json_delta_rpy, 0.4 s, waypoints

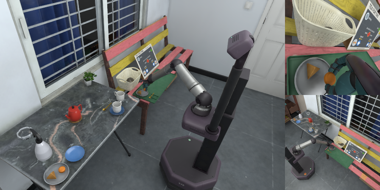R 668 -324 561, 0 0 -100, 71 -71 0, 30, tips 15 23 124, 24 68 126, 6 68 126, -10 42 56, -22 42 51. Base. Camera -5 1182 1771, 33 -71 -62, -88 -47 7

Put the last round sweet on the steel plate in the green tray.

{"arm": {"position": {"x": 0.2, "y": -0.3, "z": -34.4}, "rotation": {"roll": -0.1, "pitch": -0.5, "yaw": 0.4}, "grip": 0.16, "thumb": {"thumb_x": 0.5, "thumb_y": 8.9, "thumb_z": -1.8}, "index": {"index_x": -0.8, "index_y": -5.0, "index_z": -1.1}, "middle": {"middle_x": -0.1, "middle_y": -4.0, "middle_z": -1.0}, "ring": {"ring_x": -0.3, "ring_y": -0.6, "ring_z": 0.4}, "little": {"little_x": 0.3, "little_y": 0.0, "little_z": -0.1}}, "base": {"forward": 0.0, "left": 0.1, "turn_left": 0.0}}
